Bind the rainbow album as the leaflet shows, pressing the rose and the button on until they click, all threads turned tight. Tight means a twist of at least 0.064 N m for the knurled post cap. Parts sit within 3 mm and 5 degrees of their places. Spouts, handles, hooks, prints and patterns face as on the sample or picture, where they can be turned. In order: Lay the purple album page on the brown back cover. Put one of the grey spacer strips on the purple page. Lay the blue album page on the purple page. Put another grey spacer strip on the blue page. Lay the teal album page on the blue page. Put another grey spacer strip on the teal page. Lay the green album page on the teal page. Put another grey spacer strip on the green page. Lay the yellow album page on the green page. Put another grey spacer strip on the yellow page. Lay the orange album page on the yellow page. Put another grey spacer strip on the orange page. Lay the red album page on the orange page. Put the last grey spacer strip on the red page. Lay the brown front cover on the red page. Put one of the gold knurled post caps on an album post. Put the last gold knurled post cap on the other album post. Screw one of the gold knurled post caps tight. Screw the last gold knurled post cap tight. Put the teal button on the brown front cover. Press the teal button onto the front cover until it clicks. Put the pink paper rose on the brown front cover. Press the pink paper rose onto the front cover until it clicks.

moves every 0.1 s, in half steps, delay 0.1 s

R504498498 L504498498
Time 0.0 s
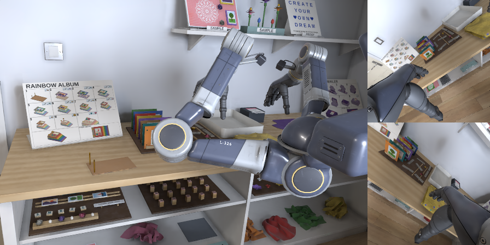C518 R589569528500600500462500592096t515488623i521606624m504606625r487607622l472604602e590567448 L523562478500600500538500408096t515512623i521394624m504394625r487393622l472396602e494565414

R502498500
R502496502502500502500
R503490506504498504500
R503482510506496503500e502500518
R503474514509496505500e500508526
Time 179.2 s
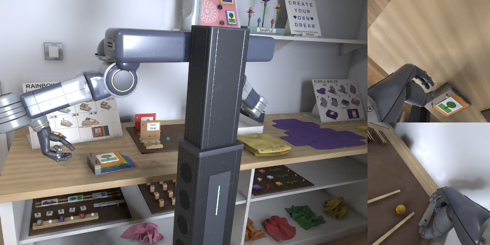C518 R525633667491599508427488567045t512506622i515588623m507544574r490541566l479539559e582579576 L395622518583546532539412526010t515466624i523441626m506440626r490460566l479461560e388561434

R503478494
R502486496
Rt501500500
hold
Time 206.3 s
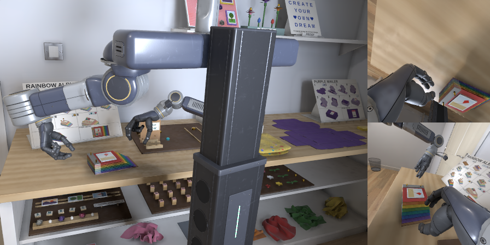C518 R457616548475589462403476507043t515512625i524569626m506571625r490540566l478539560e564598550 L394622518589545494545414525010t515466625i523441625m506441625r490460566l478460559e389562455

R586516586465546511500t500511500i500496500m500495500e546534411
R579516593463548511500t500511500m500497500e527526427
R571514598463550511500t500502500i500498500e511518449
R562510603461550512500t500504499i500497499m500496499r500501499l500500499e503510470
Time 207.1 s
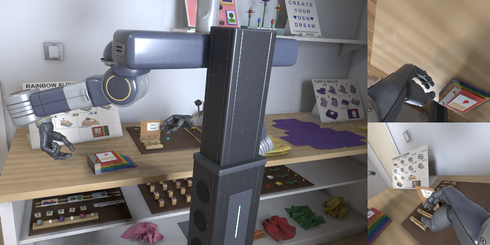C518 R485620592425552458446489584017t516529624i524561625m506562625r490540566l479539559e576607525 L394622518589545494545414525010t515466625i523441625m506441625r490460566l478460559e389562456

R520500560479530508500i500502500r500500501l500500501
R504502542484524505500
R490506523490516503500
R478506506494510501500
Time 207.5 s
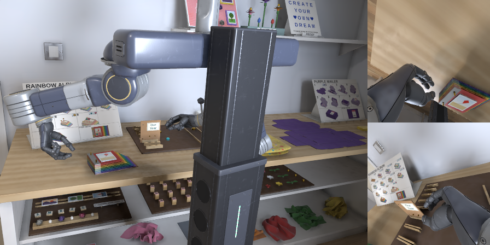C518 R486620602416543466462498592018t515530624i524563625m506563625r490540566l479539560e575607526 L394623518589545494545414525010t515466625i523441625m506441625r490460566l478460559e389562456

R475506494
R483504493
R496500496
hold
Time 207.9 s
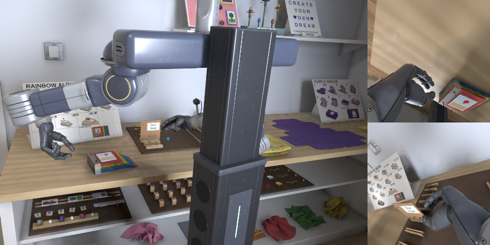C518 R482621602416543468464500593018t515530624i524563625m506563625r490540566l479539560e573607527 L394623518589545494545414525010t515466625i523441625m506441625r490460566l478460559e389562456

hold
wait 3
R500498496
hold
hold
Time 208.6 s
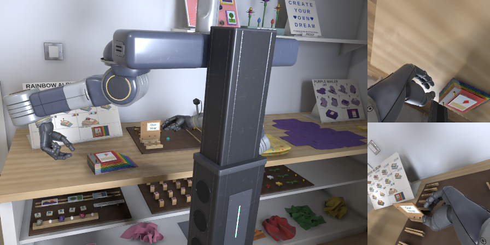C518 R482621602416543468464500593018t515530624i524563625m506563625r490540566l479539560e573608526 L394623518589545494545414525010t515466625i523441625m506441625r490460566l478460559e389562456

hold
R485504493500500502500
R469508489
R467508489
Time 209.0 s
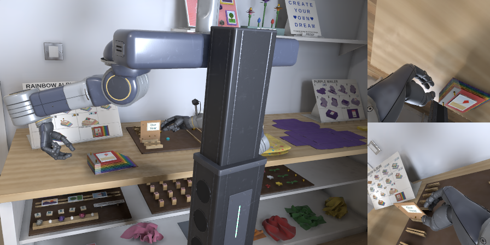C518 R479622601415542468464500593018t515530624i524563625m506563625r490540566l479539560e572608526 L395622518589545494545414525010t515466625i523441625m506441625r490460566l478460559e389562456

R473506488
R485502493
R498500496
hold
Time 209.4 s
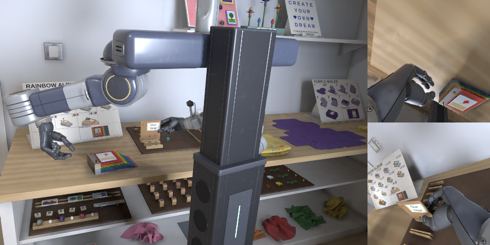C518 R475623600415542468464500593018t515530624i524563625m506563625r490540566l479539560e571608527 L394623518589545494545414525010t515466625i523441625m506441625r490460566l478460559e389562456

hold
Rt500505500i500497500m500496500
Ri500496500
Rt500505500i500496500m500495500
Rt500505500i500496500m500495500
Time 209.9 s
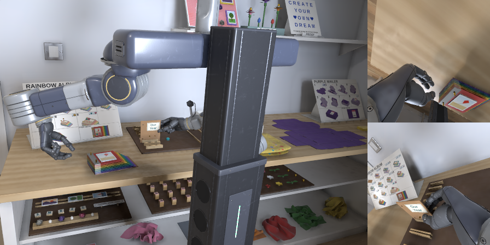C518 R475623600415542468464500593011t515534624i524560625m506560625r490540566l479539560e571608526 L394623518589545494545414525010t515466625i523441625m506441625r490460566l478460559e389562456

Rt500505500i500496500m500495500
Rt500505500i500495500m500495500
Rt500505500i500495500m500495500
Rt500502500i500495500m500499500
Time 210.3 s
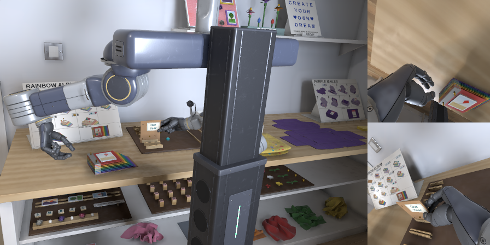C518 R475623600415542468464500593001t515539625i524555626m506554626r490540566l479539560e571608526 L394623518589545494545414525010t515466625i523441625m506441625r490460566l478460559e389562456

Rt500504499i500499500m500498499
Rt501512496i499497498m499495497r500500498l500500498
Rt502519493i498494497m499492496r500500497l501500497
Rt502520492i498492496m499491495r500500497
